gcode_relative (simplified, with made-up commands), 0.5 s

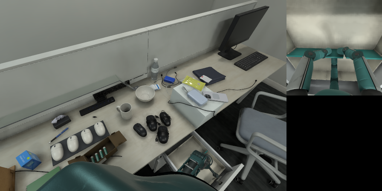R 470 -86 585, 6 8 -99, -72 70 1, 19, tips 0 -18 152, 15 9 153, -15 9 152. Base. Head 41 49. Camera 89 51 1511, 49 43 -76, 66 -75 0

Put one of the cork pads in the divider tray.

G91 G1 X2.8 Y2.1 Z56.7 A-0.5 B-0.8 C-0.8 S19.8
